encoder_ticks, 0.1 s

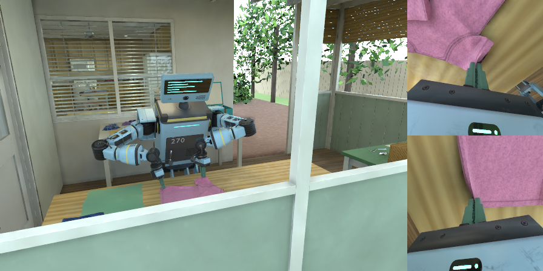R joints 86 64 -79 134 -108 75 159, 357 -215 836, 3 22 -98, 100 0 3, 3. L joints 118 18 -109 125 79 -77 37, 333 47 854, 5 4 -100, -95 -31 -6, 3. Torso joints 415. Base. Camera 1818 -474 1547, -91 32 -26, 34 94 -2
3023,2771,1147,3567,819,2901,3853,3,3394,2250,808,3471,2952,1172,2466,3,415,0,0,2048

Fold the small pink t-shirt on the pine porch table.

3036,2762,1158,3539,868,2916,3842,4,3416,2223,826,3402,3044,1133,2351,2,415,0,0,2048
